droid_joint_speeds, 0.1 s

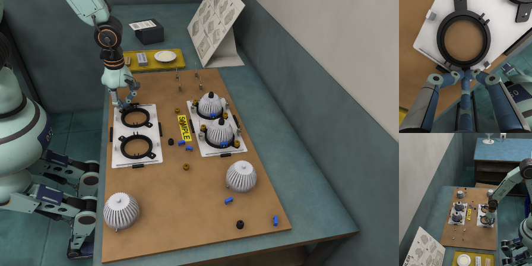R joints 3 9 135 1 26 166, 308 -19 45, 0 0 -100, -99 -16 0, 2, tips 0 -11 146, 8 2 145, -7 4 145. Torso joints 205. Base. Camera 377 -807 637, 19 70 -69, 98 -22 4

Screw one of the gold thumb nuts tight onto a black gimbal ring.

[-0.01, -0.15, -0.03, -0.01, 0.18, 0.02, 0.81, 0.000, 0.000, 0.000, 0.000, 0.000, 0.000, 0.000, 0.000, 0.000, 0.001, 0.000, 0.000, 0.00]
